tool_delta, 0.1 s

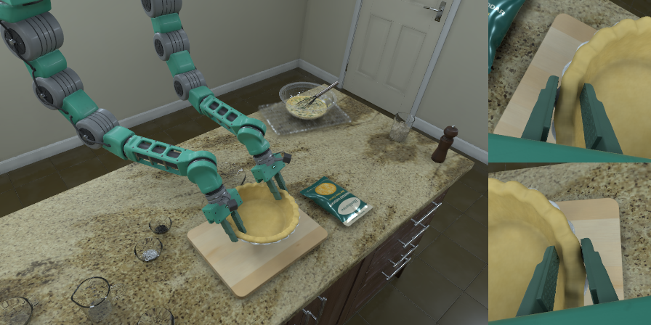R 18 880 690, 46 80 -37, -63 0 -78, 30. L 160 880 864, 46 80 -38, -63 -1 -78, 29. Base. Camera 994, 2 65 76, 100 -3 0

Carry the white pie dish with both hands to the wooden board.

R490498520499501499470 L490503520500501501471
